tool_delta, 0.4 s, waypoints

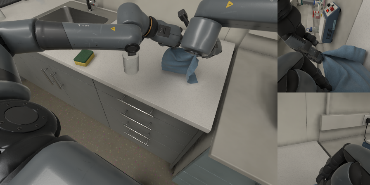R 219 334 459, -10 83 54, 95 -8 29, 0, tips 18 46 121, 24 54 124, 6 53 124, -14 43 57. L 135 335 501, 36 70 62, -92 15 37, 0, tips 16 -41 124, 24 -53 126, 6 -45 123, -14 -43 56. Camera 490, 0 79 62, 100 0 0

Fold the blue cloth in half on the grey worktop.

R491487501t502518491i499488495m500491494r500500500 L514505496500500500501t505472487i499517493m500510494r500500500
